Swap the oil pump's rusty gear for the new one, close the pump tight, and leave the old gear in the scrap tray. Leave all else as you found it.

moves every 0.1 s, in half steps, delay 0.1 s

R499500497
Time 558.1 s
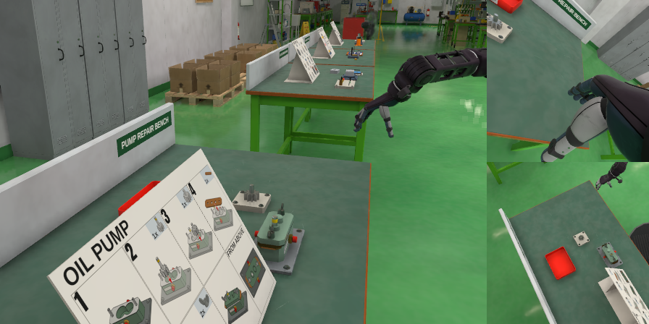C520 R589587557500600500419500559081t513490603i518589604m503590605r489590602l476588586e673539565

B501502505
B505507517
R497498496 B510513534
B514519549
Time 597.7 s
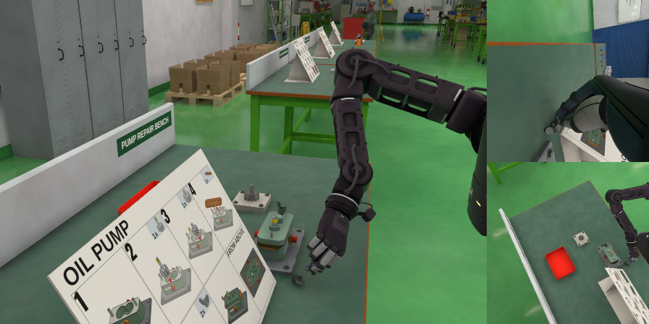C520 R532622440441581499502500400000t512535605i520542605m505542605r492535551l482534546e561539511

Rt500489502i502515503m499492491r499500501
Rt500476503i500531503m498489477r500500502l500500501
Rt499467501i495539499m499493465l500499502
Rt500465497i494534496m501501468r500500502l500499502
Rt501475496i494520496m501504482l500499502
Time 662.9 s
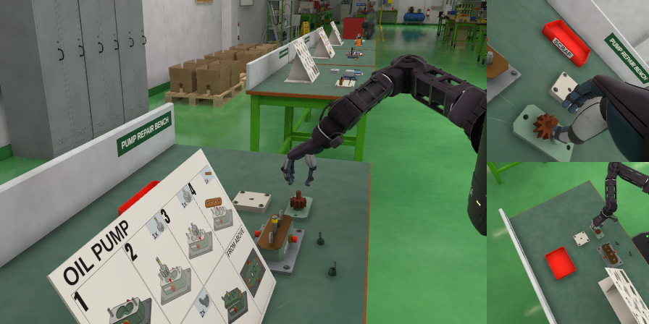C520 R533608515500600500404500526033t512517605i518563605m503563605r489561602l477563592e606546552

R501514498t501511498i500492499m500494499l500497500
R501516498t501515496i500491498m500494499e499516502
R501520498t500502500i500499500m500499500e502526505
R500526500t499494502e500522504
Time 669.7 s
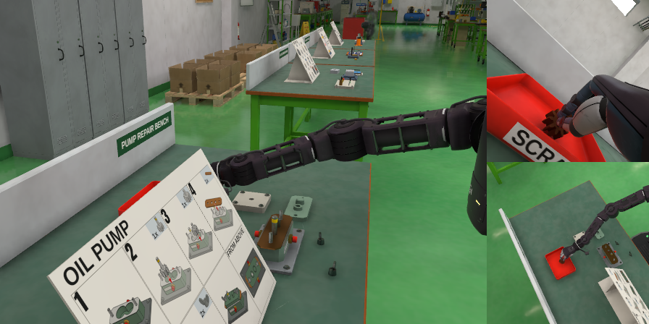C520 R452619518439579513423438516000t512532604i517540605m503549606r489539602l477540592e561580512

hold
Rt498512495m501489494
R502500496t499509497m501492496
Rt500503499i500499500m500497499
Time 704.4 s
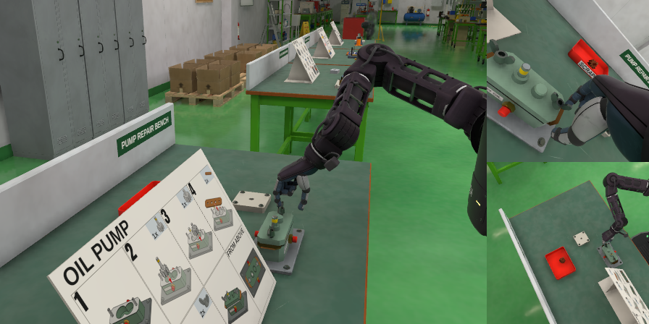C520 R526610486500600500403500526023t513516605i513566606m505537563r492534556l482533550e578538534

R524500477i500495500
R516500470i500493500
R505500466i501491499
R493502467i502490499
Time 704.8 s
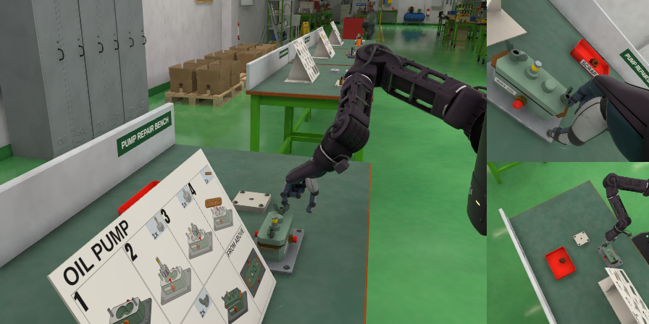C520 R530610482500600500404500527023t513516605i511567606m505537563r492534556l482533550e578538533

R480502471i502493499e478494477
R471500482
R469500494
R472502510i501503501
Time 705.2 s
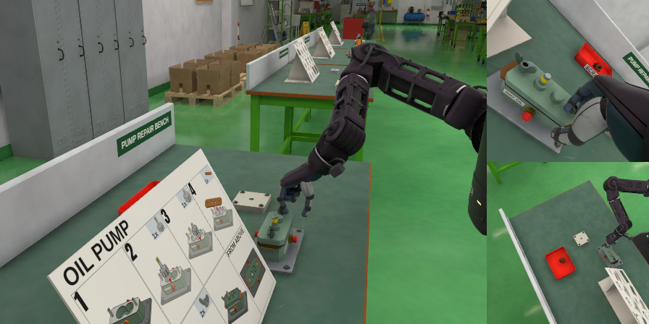C520 R525610477500600500403500526018t513516605i513556604m505536563r492534556l482533550e573537528

R476502519i500505501
R487500525i500507501
R498500529i499508501
R511500526i499508501
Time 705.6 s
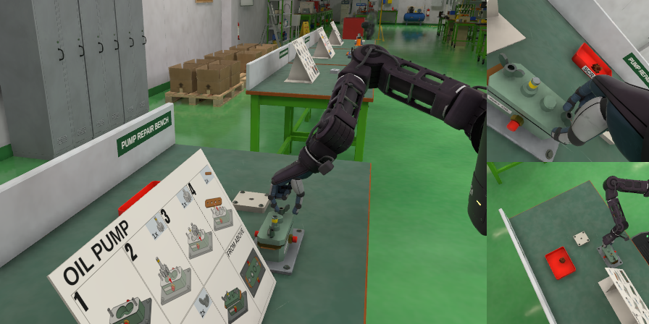C520 R521610482500600500403500526019t513516605i514558605m505537563r492534556l482533550e574538529

R522498523
R529498514i498504500
R533500502
R532500488i498497499e503492499
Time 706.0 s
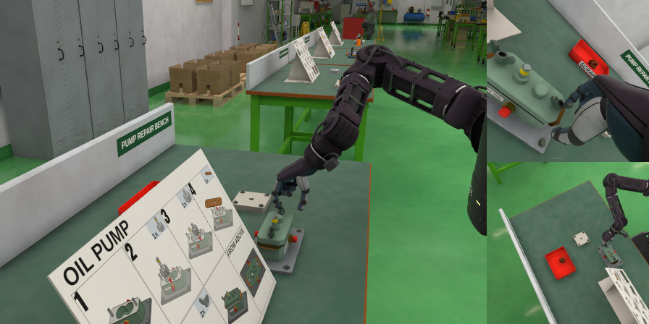C520 R526610485500600500403500526024t513516605i513569606m505537563r492534556l482533550e579538534

R526500478i499494499
R514500469i500492499
R506500464i501490500
R494500465i502490500
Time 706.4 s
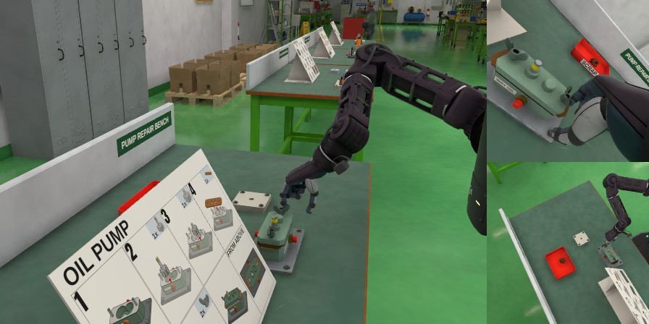C520 R530611482500600501404500527024t513516605i511569605m505537563r492534556l482533550e577537533

R480500466i502490500
R472500480
R470502493
R470502509i501502500
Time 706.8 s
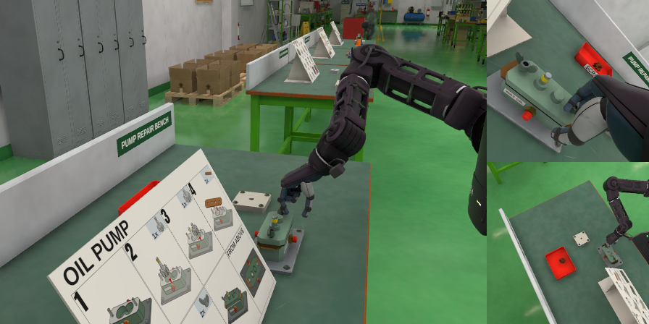C520 R526611477500600500404500526018t513516605i513556605m505537563r492534556l482533550e573538528

R476500519i500505500
R486500526i500507501
R498500529i499508501e516496516
R511498526i499507501
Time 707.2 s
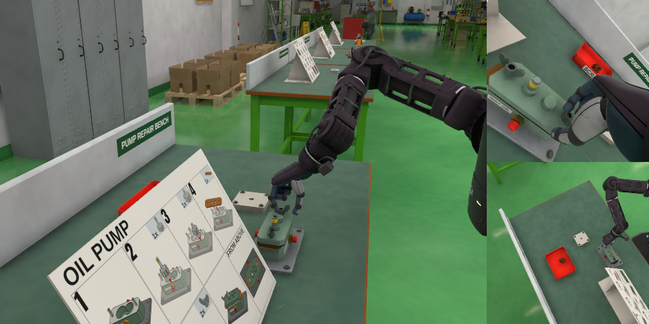C520 R521611482500600500403500526018t513516605i514558605m505537563r492534556l482533550e574539530

R520498522i498507501
R529500514
R533500502i498501500
R531500489i499497499
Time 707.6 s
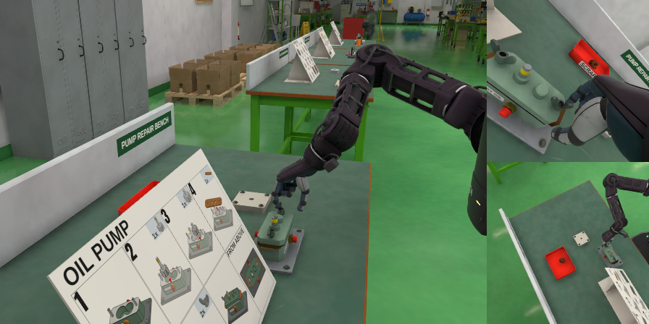C520 R526611485500600500403500526024t513516605i513568606m505537563r492534556l482533550e578538534

R527500480i499494499
R518500483i500492499
R508498489i501490500
R504498493i502490500
